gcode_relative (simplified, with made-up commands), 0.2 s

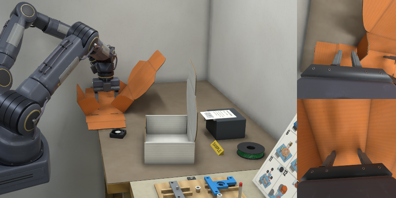R 501 142 865, 0 0 -100, 95 -31 0, 70. L 598 325 900, 33 -26 -90, -25 -95 18, 30. Base. Camera -162 -1395 1459, 47 82 -32, 87 -49 0

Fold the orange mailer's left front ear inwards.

T1 G91 G1 X0.0 Y0.0 Z0.0 A0.0 B0.0 C0.0 S70.0
T2 G91 G1 X-26.6 Y40.6 Z-4.8 A11.7 B3.7 C-0.3 S29.6
